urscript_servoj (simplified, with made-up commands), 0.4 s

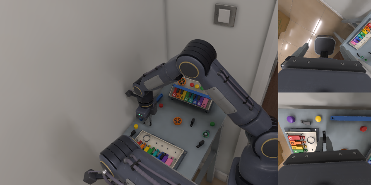R joints -1 41 -39 89 9 47 -12, 477 -413 56, 0 0 -100, -36 -93 0, 9. L joints -30 29 3 86 -19 77 38, 444 38 264, 0 0 -100, 0 -100 0, 110. Torso joints 501. Base. Camera 324 285 901, 18 -71 -68, -98 -13 -12
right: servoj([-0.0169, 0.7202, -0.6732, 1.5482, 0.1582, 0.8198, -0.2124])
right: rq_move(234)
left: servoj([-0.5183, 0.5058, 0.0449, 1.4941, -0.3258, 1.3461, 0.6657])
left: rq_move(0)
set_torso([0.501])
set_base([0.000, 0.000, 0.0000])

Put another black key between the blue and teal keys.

right: servoj([-0.3111, 0.7399, -0.8973, 1.7363, 0.3440, 0.7625, 0.4413])
right: rq_move(255)
left: servoj([-0.5177, 0.5063, 0.0447, 1.4959, -0.3259, 1.3434, 0.6657])
set_torso([0.502])
set_base([0.000, 0.000, 0.0003])
